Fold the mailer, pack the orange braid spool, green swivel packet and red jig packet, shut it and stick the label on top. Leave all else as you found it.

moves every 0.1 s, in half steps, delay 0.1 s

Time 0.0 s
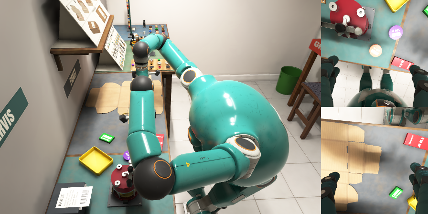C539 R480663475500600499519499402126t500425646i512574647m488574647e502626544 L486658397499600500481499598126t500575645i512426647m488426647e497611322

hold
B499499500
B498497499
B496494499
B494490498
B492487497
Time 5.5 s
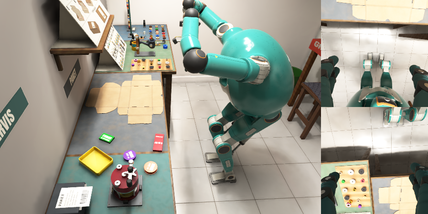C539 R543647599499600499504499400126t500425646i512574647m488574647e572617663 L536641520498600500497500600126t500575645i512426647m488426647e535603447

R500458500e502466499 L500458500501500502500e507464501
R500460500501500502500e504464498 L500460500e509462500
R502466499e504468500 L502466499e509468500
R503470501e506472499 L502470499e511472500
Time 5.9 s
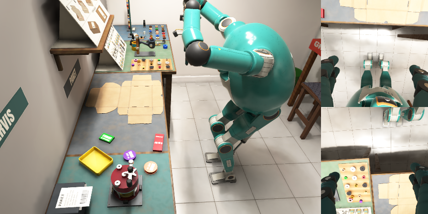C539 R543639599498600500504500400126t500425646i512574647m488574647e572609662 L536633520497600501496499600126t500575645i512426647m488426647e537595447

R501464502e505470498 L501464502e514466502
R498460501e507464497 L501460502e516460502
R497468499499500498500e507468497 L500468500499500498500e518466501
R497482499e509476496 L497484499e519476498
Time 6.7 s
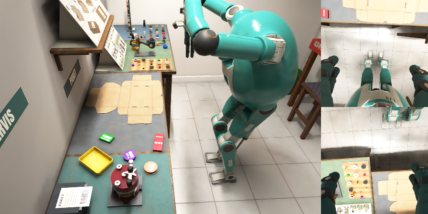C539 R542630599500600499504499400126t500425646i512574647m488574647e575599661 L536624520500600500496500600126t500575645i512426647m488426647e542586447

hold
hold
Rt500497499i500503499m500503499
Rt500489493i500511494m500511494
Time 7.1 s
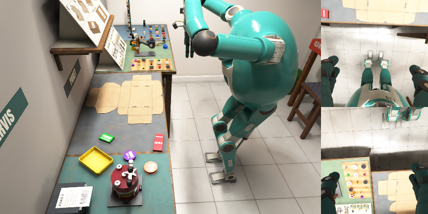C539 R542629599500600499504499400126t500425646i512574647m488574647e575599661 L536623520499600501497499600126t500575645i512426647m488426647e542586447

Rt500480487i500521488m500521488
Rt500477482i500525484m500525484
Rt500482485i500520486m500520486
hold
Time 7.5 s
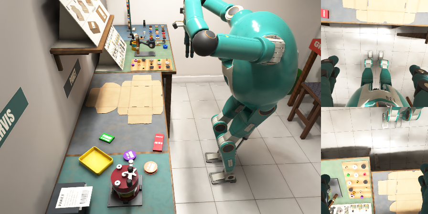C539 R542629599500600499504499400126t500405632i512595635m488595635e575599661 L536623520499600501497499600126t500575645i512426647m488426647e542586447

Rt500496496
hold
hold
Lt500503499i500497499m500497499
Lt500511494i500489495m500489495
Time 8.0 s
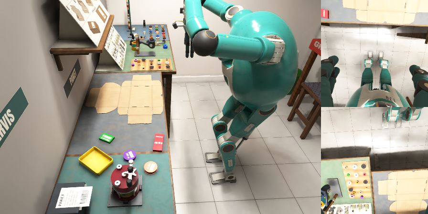C539 R542629599500600499504499400126t500398626i512603628m488603628e575599661 L536623520499600501497499600126t500575645i512426647m488426647e542586447

Lt500520487i500479488m500479488
Lt500524482i500476484m500476484
Lt500518485i500481486m500481486
hold
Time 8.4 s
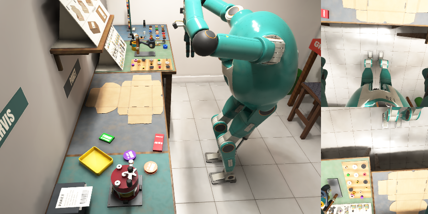C539 R542629599500600499504499400126t500398626i512603628m488603628e575599661 L536623520499600501497499600126t500596632i512405635m488405635e542586447

Lt500503496
hold
hold
L501500502
L504502505503500497500
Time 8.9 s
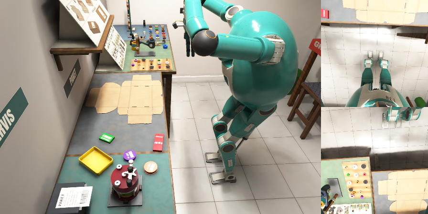C539 R542629599500600499504499400126t500398626i512603628m488603628e575599661 L536623520499600501496499600126t500602626i512398629m488398629e542586447

L509504509506498495500
L514506511509496491500
L519508518512494488500e501508493
L526510523517492484500e502508490
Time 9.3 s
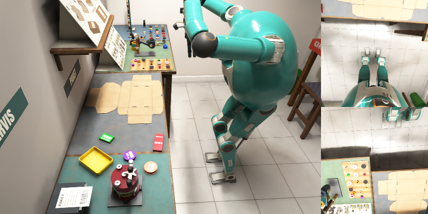C539 R542629599500600499504499400126t500398626i512603628m488603628e575599661 L538624522504600506494494600126t500602626i512398629m488398629e542587447

L531510530520488480500e502512486
L534508533522486475500e501520487
L539502537526484471500e502522484
L545498541529482467500e503524481
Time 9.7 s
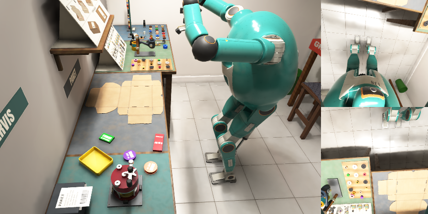C539 R542629599500600499504499400126t500398626i512603628m488603628e575599661 L546626529519596521484482597126t500602626i512398629m488398629e542590445

L548492544529478463500e504528480
L547482547530474458500e504528480
L543474547531472451500e507530477
L538466546531468447500e506536475
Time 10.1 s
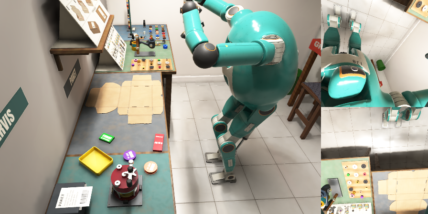C539 R542629599500600499504499400126t500398626i512603628m488603628e575599661 L557623540539580546460470587126t500602626i512398629m488398629e543595441

L531452545531464442500e509534476
L521446543530462436500e510540474
L506436539529460432500e513538475
L491434533526458427500e515540474
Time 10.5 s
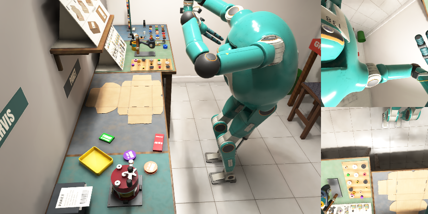C539 R542629599500600499504499400126t500398626i512603628m488603628e575599661 L563611550552545573427480565126t500602626i512398629m488398629e544602436

L472434526524456421500e516540473
L453440517522454418500e518540472
L434448510521454414500e521540473
L417458500519452410500
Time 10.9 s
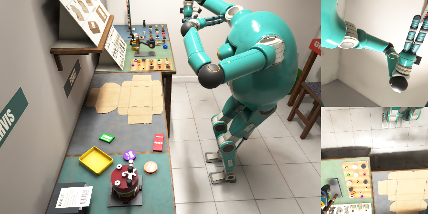C539 R542629599500600499504499400126t500398626i512603628m488603628e575599661 L556597555538504592410522537126t500602626i512398629m488398629e548610430

L400472488518452409500
L386490476517452407500
L376506463518450404500
L370520451518450404500
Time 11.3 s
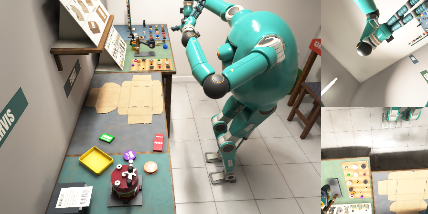C539 R542629599500600499504499400126t500398626i512603628m488603628e575599661 L532591552497479598437576514126t500602626i512398629m488398629e553618424

L369534438520450403500
L372546424525448403500
L377554412527448404500
L388560401531448407500
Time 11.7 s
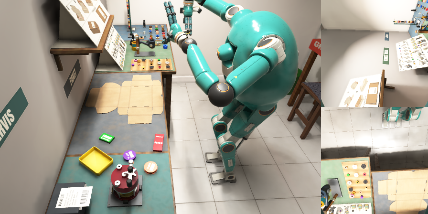C539 R542629599499600499504499400126t500398626i512603628m488603628e575599661 L503600538447486584500599516126t500602626i512398629m488398629e558624420

L402562395534446410500
L419568392537446411500
L438568392539446417500
L456570393539448421500e512524497
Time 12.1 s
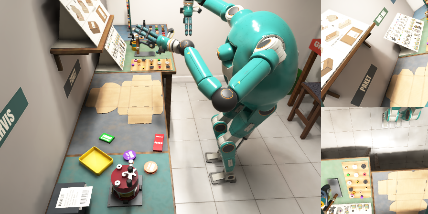C539 R542629599499600499504499400126t500398626i512603628m488603628e575599661 L482614514419515557549572549126t500602626i512398629m488398629e561629417

L475570400539450426500e511522500
L492568409536452429500e508518499
L507562418534454434500e508514499
L520560427531456438500e508514499
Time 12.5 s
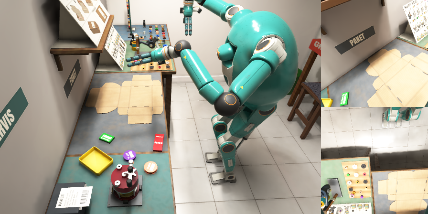C539 R542629599500600499504499400126t500398626i512603628m488603628e575599661 L477630493420548536552523582126t500602626i512398629m488398629e564633416

L529550437527460442500e508510499
L535544445525466447500e506510499
L536540453520470452500e508510499
L537534459516472458500e506508499
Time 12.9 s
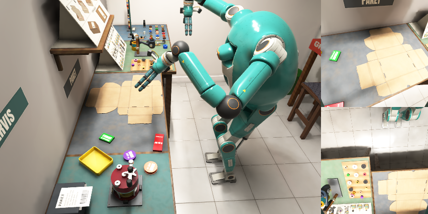C539 R542629599500600499504499400126t500398626i512603628m488603628e575599661 L484642479437572529528487595126t500602626i512398629m488398629e566636416

L535524467514476463500e505506498
L534522474511480466500e504508498
L530516478510484474500e504504498
L525510482508488479500e504504498
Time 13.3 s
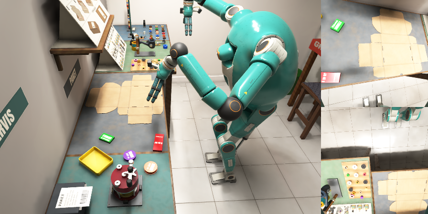C539 R542629599500600499504499400126t500398626i512603628m488603628e575599661 L492648472454584527506473596126t500602626i512398629m488398629e568638415

L520508487503490483500
L512506492501494488500
L505502498
hold
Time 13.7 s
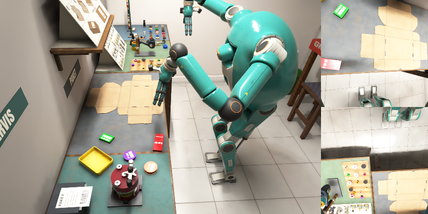C539 R542629599500600499504499400126t500398626i512603628m488603628e575599661 L496650470462588527497469595126t500602626i512398629m488398629e568638415

L500500500500500500500
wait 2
R463512477499500503500e469500481 L464518523t500493506i500508505m500508505
R429526455498500505500e448496466 L428536545t500488510i500513508m500513508
R414534449499500507500e443494460 L416546553t500488510i500513508m500513508
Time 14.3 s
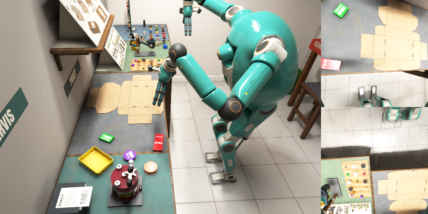C539 R538630595498600499504499400126t500398626i512603628m488603628e569599658 L491652473462588527497469595126t500599628i512401631m488401631e563639420

R416532450499502507500e445504461 L421546549501498502500t500489509i500512508m500512508
R421532452497502508500 L430548544501498502500t500490508i500511508m500511508
R425534455498500510500 L434548538t500490507i500512508m500512508
R426536457498500510500 L436550533t500488507i500513507m500513507
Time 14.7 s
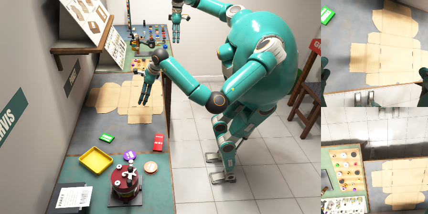C539 R522636586495600498503498400126t500398626i512603628m488603628e559600651 L477661482462588527497469595126t500587638i512414640m488414640e557640430

R428538458498500510500 L441552529t500488505i500514505m500514505
R432538460498500510500 L446554522t500490503i500512503m500512503
R433538462498500510500 L452554515501498502500t500493501i500511501m500511501
R436540465499500507500 L456554509i500512500m500512500
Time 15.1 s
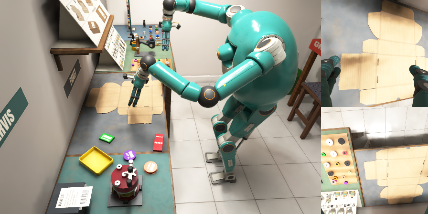C539 R506644577489599497503497400126t500398626i512603628m488603628e550607642 L464673489462589527497469595126t500573645i512430647m488430647e551641440

R439542466499500507500 L460558505t500497500
R440542468498500510500 L467560499t500491500i500504500m500504500
R443542471498500510500 L473556499t500493501
R447542474498500510500 L484536498t500491502i500508501m500508501
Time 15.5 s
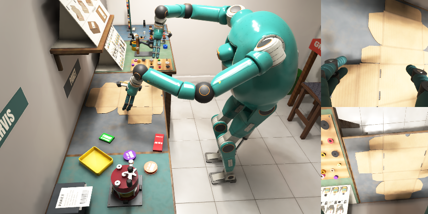C539 R492653569483598495503496400126t500398626i512603628m488603628e544612633 L456685491462588528497469595108t500567646i512441647m488441647e548642449

R447544474498500510500 Lt500498500i500501500m500501500
R449544475497502508500 Lt500498499
R453546477499502507500 Lt500496500i500502500m500502500
R453546479500500509500 Lt500488501i500509501m500509501
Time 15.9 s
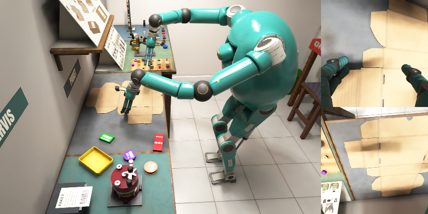C539 R480662563478597494503494400126t500398626i512603628m488603628e541617625 L454690491462588527497469595099t500560646i512444647m488444647e547642451

R454546481498500510500 Lt500498500i500501500m500501500
R458546484497500508500 Lt500503498i500496499m500496499
R459546486497500508500 Lt500506498
R461548487500500509500
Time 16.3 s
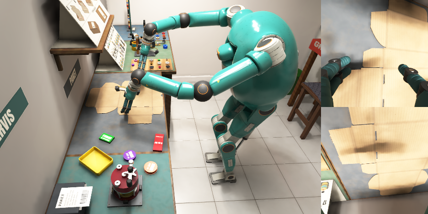C539 R470672559472596493503493400126t500398626i512603628m488603628e539622618 L454690491462588527497469595092t500556646i512446647m488446647e547642451

R462550489500500509500
R464550488497500508500
R465548491497500508500
R468548492499500507500
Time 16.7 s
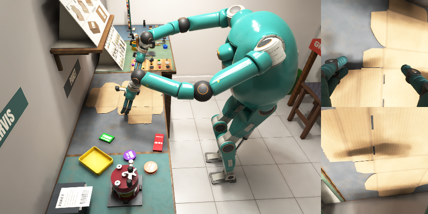C539 R461683556467594492503492400126t500398626i512603628m488603628e538627611 L454690490462588527497469595099t500559645i512443646m488443646e547642451

R472550495500500504500
R473554499
R477554502
R487534499501500502500
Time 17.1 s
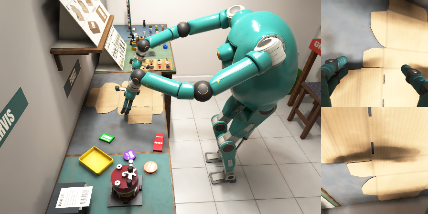C539 R454694555464593491503491400126t500398626i512603628m488603628e537632604 L454690491462588527497469595099t500559645i512442646m488442646e547642451

hold
hold
hold
R494522496499500503500 L492524506
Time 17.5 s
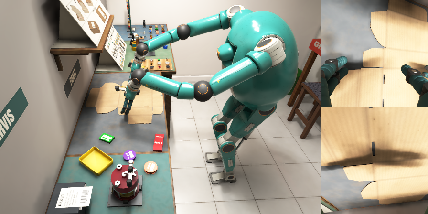C539 R453698555463593491503492400126t500398626i512603628m488603628e537633600 L454690491462588527497469595099t500559645i512442646m488442646e547642451

R487540490499500507500 L483546512
R491542491 L487546510
R497526497 L494530505
R500518500 L500522500
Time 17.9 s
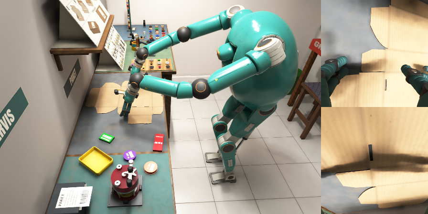C539 R451704554461592491503491400126t500398626i512603628m488603628e538636596 L451697492462588528497469595099t500559645i512442646m488442646e546642456

R502514499 L500516500
hold
L500502500
hold
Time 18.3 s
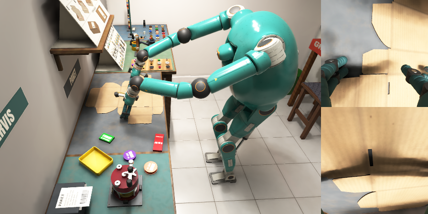C539 R451707554460591491503492400126t500398625i512603628m488603628e538637595 L451700493462588528497469595099t500559645i512442646m488442646e546643458

hold
R500508500 L500506500
R500514500 L500512500
hold
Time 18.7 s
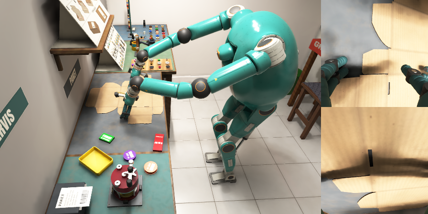C539 R451707554460591492503493400126t500398625i512603628m488603628e538637594 L451700492462588527497469595099t500559645i512442646m488443646e546643458

hold
L499510503502498499500
Ri500499501 Lm500498501
L501510502m500497501
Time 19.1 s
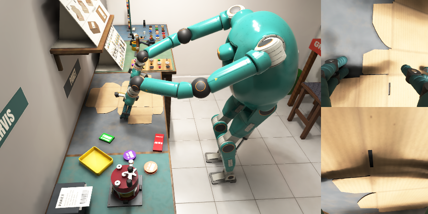C539 R451708554460591493503494400126t500398625i512603628m488603628e538637593 L451700492461588526496470595099t500559645i512442646m488443646e546643458

Ri500498501
R501510502i500498502
R507510501 L507510501
R518510501t500501501 L516508502
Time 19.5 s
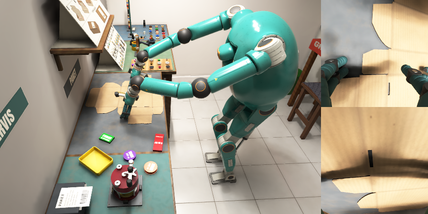C539 R451707554460591493504493400126t500398625i512603628m488603628e538637593 L451700493461588526497470595099t500559645i512442646m488442647e546643458

R531508501i500498502 L529508502
R543508503 L538506503
R547508503496502500500i500497502 L547508503m500497500e531530456
R552508503 L554508504
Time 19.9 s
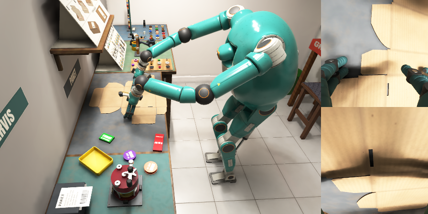C539 R457707554460591492504493400126t500397625i512603628m488603628e540639601 L457700493461588526497470595099t500559645i512442646m488442647e550648453

R554508502 L562508505
R554508502 L563508504503500497500
R552508503e515506544 L563510503
R552508503 L563510504
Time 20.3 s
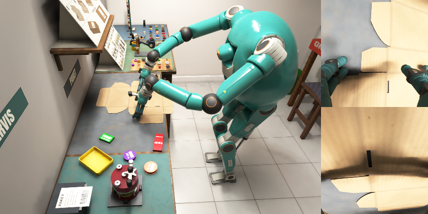C539 R468707554459591492504493400126t500397625i512601629m488603628e543642611 L469700494461588527497470595099t500559645i512442646m488442647e557654443

R552508503497500497500t500502501 L563510504
R549508502 L558510502
R532508503i500500499 L538510501m500498499
R516508502t500501501i500501499
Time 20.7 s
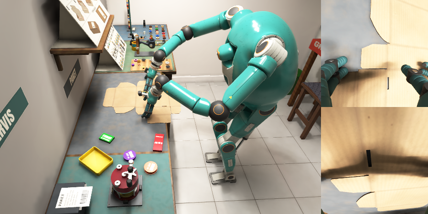C539 R477707555460591492505493400126t500398626i512601630m488603628e546642619 L481700494460588527497470595099t500559645i512442646m488442647e565659437

hold
Ri500503498
Ri500503498 L503508501
hold
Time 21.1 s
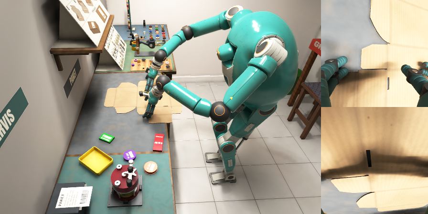C539 R478707554460591491505493400126t500398625i512602629m488603628e546642619 L482700494461588527496470595099t500559645i512442646m488442646e566660436

hold
R501492502i500499500 L503480501
R505478502497504497500 L501452502504498500500
R520476500499502487500 L490438498522498510500m500500501
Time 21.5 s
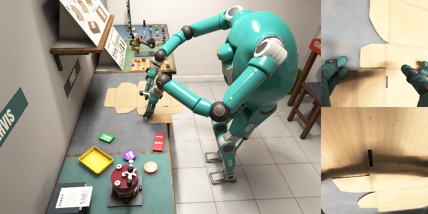C539 R478706555461592492505493400126t500399626i512602629m488603628e546642620 L482697494461588527496469595100t500559645i512442646m488441646e566659436

R541490499505500476500t500499500i500502499 L484448494540498517500e532506473
R568500496508500470500 L470458487548496520500m500502500
R587500494509498467500t500499499 L455458483549496522500
R588502496509498467500 L448472482550496524500m500501500
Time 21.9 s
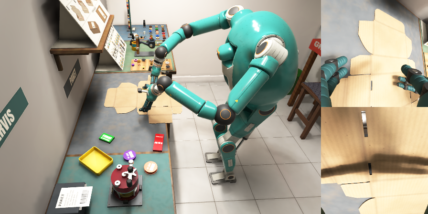C539 R490704554477597495504496400126t500398626i512603629m488603628e545639620 L477685493451572549499443582099t500559645i512442646m488442647e570660432

R576504494508500470500 L443478481548496524500
R559514491506500473500 L441490480548496524500
R540524491502500479500 L438498479548496524500
R522530495501500488500 L435504477547494523500
